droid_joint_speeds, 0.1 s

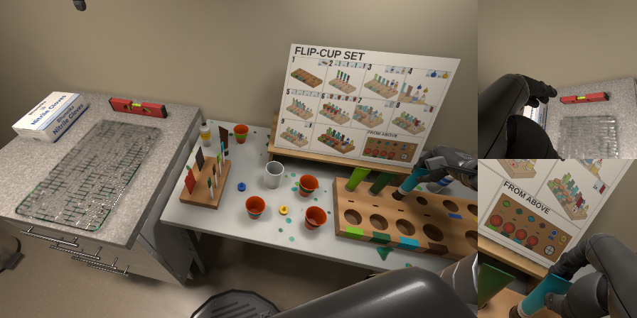R joints 85 126 -106 127 35 -39 67, 247 -575 154, 17 -9 -98, 79 -58 19, 7, tips 14 35 125, 24 55 126, 7 58 125, -10 43 56, -22 42 51. L joints 106 12 -54 62 56 -105 38, 581 92 514, 0 0 -100, -100 0 0, 96, tips 15 12 123, 21 -106 124, 4 -106 125, -13 -107 122, -28 -104 102. Torso joints 352. Base. Head -17 50. Camera 68 -25 619, 61 -19 -77, -29 -96 0

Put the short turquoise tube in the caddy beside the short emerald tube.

[0.03, -0.02, -0.06, -0.01, -0.06, 0.00, 0.04, 1.00, 0.000, 0.000, 0.000, 0.000, 0.000, 0.000, 0.000, 0.000, 0.000, 0.000, 0.000, 0.000, 0.000, 0.000, 0.000, 0.00, 0.00, 0.00, 0.00, 0.00, 0.00, 0.00, 0.00, 0.000, 0.000, 0.000, 0.000, 0.000, 0.000, 0.000, 0.000, 0.000, 0.000, 0.000, 0.000, 0.000, 0.000, 0.000, 0.000, 0.000, 0.000, 0.00, 0.00, 0.00]
